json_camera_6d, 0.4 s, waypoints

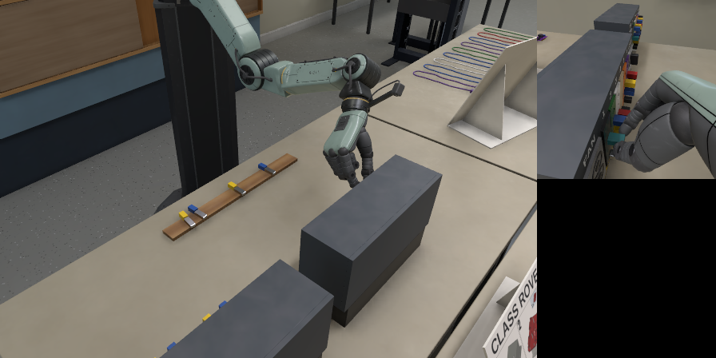R 211 11 996, 34 92 20, -77 40 -50, 3, tips 18 41 149, 21 71 151, 8 54 76, -14 51 67. Base. Camera 754, 0 -80 -60
{"arm": {"position": [0.211, 0.011, 0.996], "rotation": [0.539, -0.018, -0.842, -0.769, 0.397, -0.501], "gripper": 0.003, "thumb": [0.018, 0.041, 0.149], "index": [0.021, 0.071, 0.151], "middle": [0.008, 0.054, 0.076], "ring": [-0.014, 0.051, 0.067]}, "base": [0.000, 0.000, 0.000]}

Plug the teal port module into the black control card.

{"arm": {"position": [0.211, 0.011, 0.996], "rotation": [0.540, -0.024, -0.841, -0.766, 0.400, -0.503], "gripper": 0.012, "thumb": [0.020, 0.036, 0.148], "index": [0.020, 0.078, 0.149], "middle": [0.008, 0.054, 0.083], "ring": [-0.014, 0.050, 0.073]}, "base": [0.000, 0.000, 0.001]}
